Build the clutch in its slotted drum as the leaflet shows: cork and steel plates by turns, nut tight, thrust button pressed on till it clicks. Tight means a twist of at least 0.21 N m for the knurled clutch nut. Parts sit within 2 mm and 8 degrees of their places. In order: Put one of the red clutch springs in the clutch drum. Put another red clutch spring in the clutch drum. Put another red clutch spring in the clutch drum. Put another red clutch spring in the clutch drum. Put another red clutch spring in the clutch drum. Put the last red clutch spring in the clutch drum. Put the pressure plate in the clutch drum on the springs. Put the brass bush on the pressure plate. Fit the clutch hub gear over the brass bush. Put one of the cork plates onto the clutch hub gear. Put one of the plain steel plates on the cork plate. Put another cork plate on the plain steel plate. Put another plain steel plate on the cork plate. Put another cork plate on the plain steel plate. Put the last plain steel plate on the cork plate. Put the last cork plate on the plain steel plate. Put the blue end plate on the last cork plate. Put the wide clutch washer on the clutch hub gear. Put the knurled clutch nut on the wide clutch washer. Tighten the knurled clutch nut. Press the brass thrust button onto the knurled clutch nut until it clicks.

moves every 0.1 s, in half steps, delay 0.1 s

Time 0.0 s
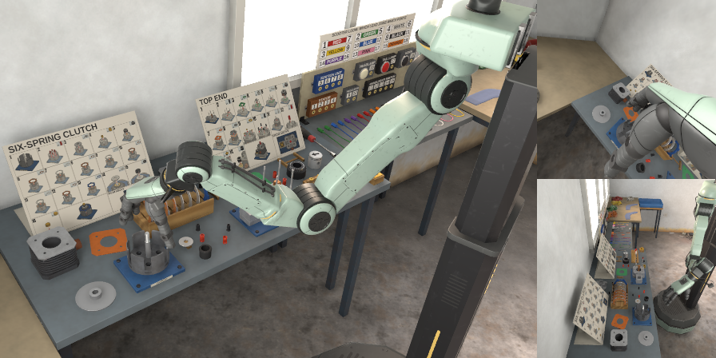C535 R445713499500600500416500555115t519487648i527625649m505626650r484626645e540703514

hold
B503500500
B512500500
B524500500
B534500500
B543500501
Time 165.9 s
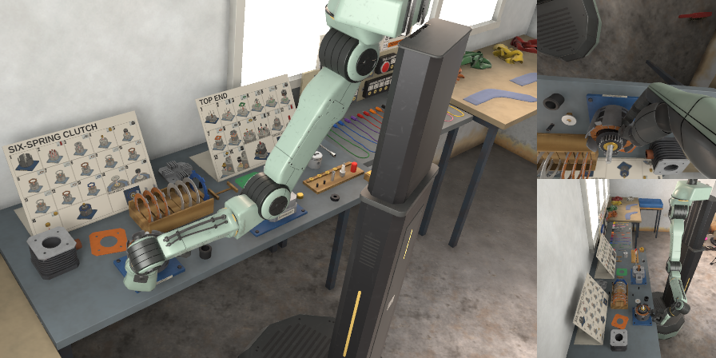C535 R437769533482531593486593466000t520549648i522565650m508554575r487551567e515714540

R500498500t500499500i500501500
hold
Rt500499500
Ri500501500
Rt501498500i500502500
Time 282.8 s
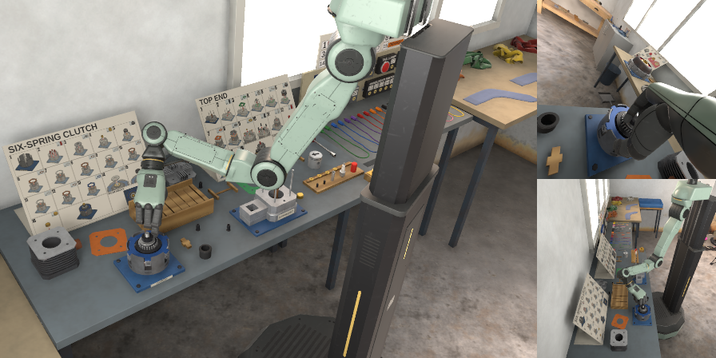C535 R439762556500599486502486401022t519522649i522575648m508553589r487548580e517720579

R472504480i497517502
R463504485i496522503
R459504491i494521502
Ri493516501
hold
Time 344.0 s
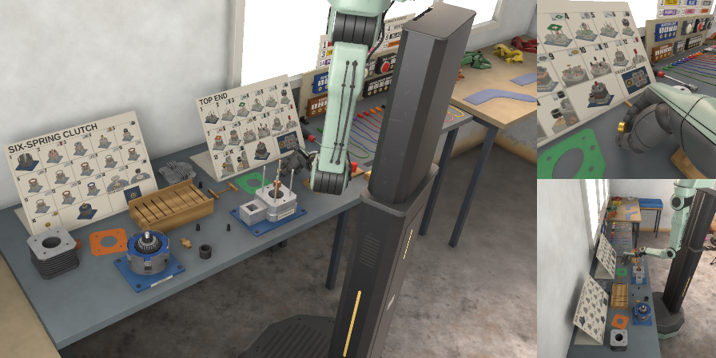C535 R533787676436575514521500598012t520535649i520579650m507552589r487548580e556710561

Ri500496500
Rt500500499
Rt501504498i501495498r500500499
Rt501510497i502490497m501500497r500500496
Rt501512497i502490497m501500496
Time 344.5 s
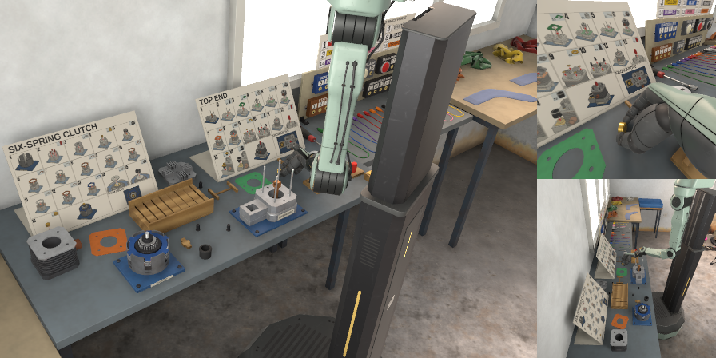C535 R533787676436575514521500598008t520537648i521576650m508552589r487548579e556710561

Rt500507499i500495499r500500496
Rm500500496r500500497
Rm500500496r500500497
Ri501494498r500500497
Rt501506498m500500496r500501497
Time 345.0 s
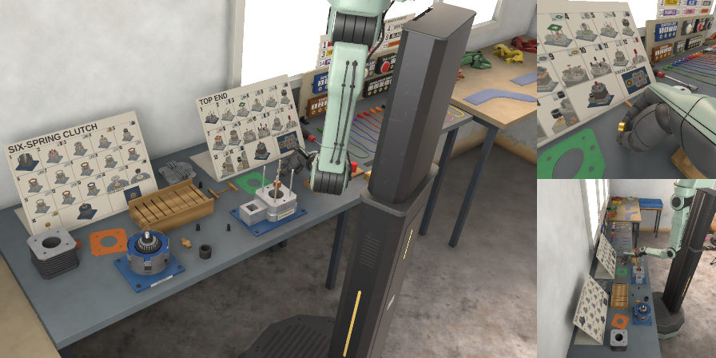C535 R533787676436575514521500598007t519538649i521576650m508552582r487548573e556710561

hold
R500494500m500500496r500501497
R500488500500502498500
R498490500497500492500m500501498r500501498
R496492500497500486500
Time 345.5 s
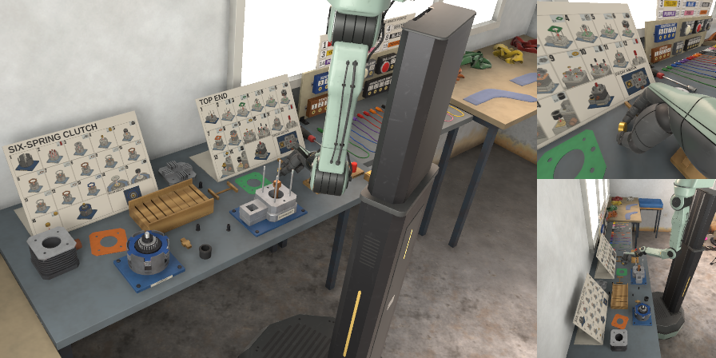C535 R533786676437576514521500598007t520538648i521576650m509552578r487550570e556710560

R496494500496500480500
R494496500494498474500
R494496502494498470500t501508498i501493498m500501499r500501499
R494496502494500470500t501509498i501491498
R494498500493500468500t501511497i501490497
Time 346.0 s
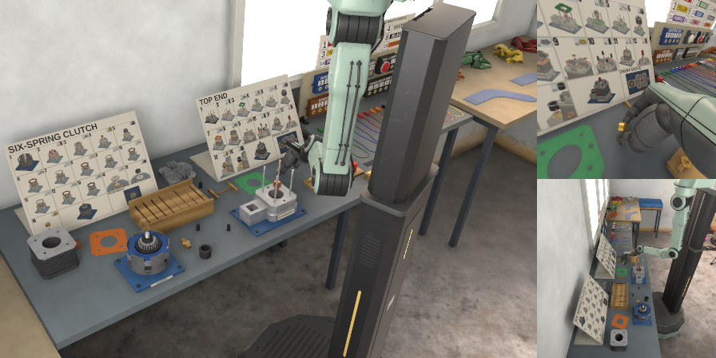C535 R533785676458590509521500598008t520538648i521576650m509554576r486551568e558710559

R494498500493498466500t502512497i502488497
R492498503493498466500t502513496i502486496r500500499
R492498503493498466500t502514496
R492498503493498466500
R492500501493498466500
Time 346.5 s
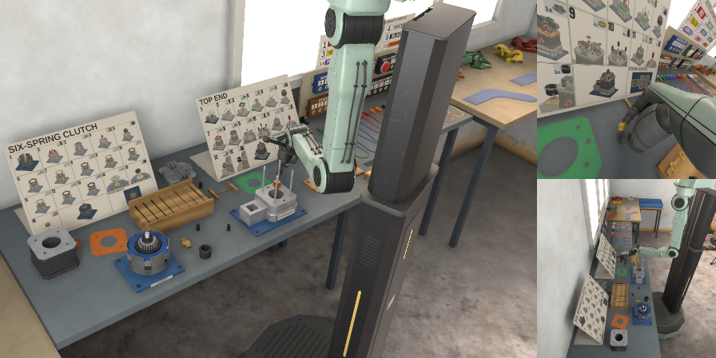C535 R532785676486599503520500598007t520538648i521576650m509554576r486551567e560710562

R492500501493498464500
R492500501493500464500
R490502503493500466500
R490502503493498466500
R492502501493498466500
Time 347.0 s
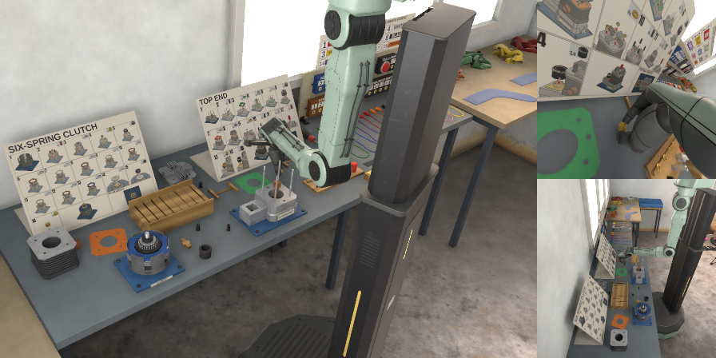C535 R531786677519598497519499598007t520538648i521576650m509554576r486551567e558711572

R492502501491498467500
R492504501491498465500
R490504503493500464500
R490506503493500466500
R492506501493500466500
